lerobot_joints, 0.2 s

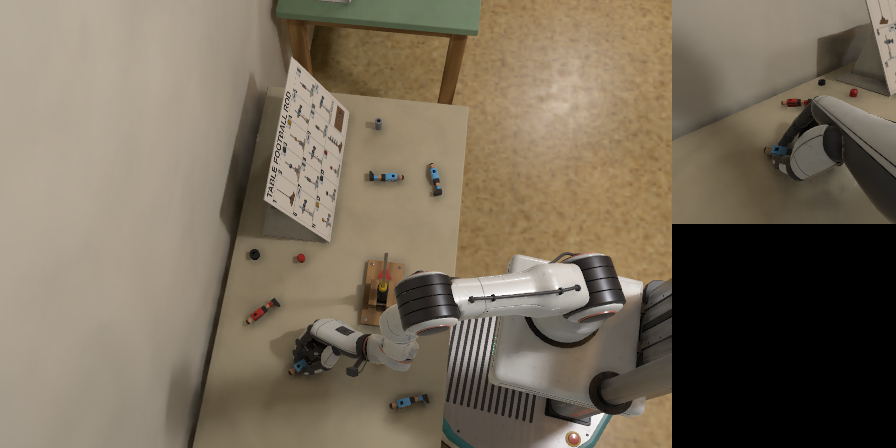R joints -25 63 118 40 -66 76, 625 214 21, 46 53 -72, 76 -65 1, 2, tips 21 49 176, 22 84 178, 9 62 104, -14 57 92, -30 55 83. Torso joints 589. Base. Camera 404 454 1759, 12 -34 -93, -97 -25 -4
{"j1.pos": -24.6, "j2.pos": 63.1, "j3.pos": 117.5, "j4.pos": 40.3, "j5.pos": -65.8, "j6.pos": 76.1, "grip.pos": 2, "thumb_x.pos": 21.3, "thumb_y.pos": 49.1, "thumb_z.pos": 176.4, "index_x.pos": 22.3, "index_y.pos": 83.9, "index_z.pos": 177.9, "middle_x.pos": 9.2, "middle_y.pos": 61.7, "middle_z.pos": 104.0, "ring_x.pos": -13.8, "ring_y.pos": 56.8, "ring_z.pos": 92.1, "little_x.pos": -30.2, "little_y.pos": 55.5, "little_z.pos": 83.1, "t1.pos": 589.0, "forward.pos": 0.0, "left.pos": 0.0, "turn_left.pos": 0.0}

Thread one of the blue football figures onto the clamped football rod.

{"j1.pos": -24.6, "j2.pos": 61.8, "j3.pos": 118.5, "j4.pos": 40.3, "j5.pos": -65.5, "j6.pos": 75.8, "grip.pos": 0, "thumb_x.pos": 23.2, "thumb_y.pos": 65.4, "thumb_z.pos": 170.8, "index_x.pos": 25.1, "index_y.pos": 67.6, "index_z.pos": 172.3, "middle_x.pos": 9.2, "middle_y.pos": 61.7, "middle_z.pos": 99.0, "ring_x.pos": -13.8, "ring_y.pos": 56.8, "ring_z.pos": 88.1, "little_x.pos": -29.2, "little_y.pos": 56.5, "little_z.pos": 79.1, "t1.pos": 589.1, "forward.pos": 0.0, "left.pos": 0.2, "turn_left.pos": 0.0}
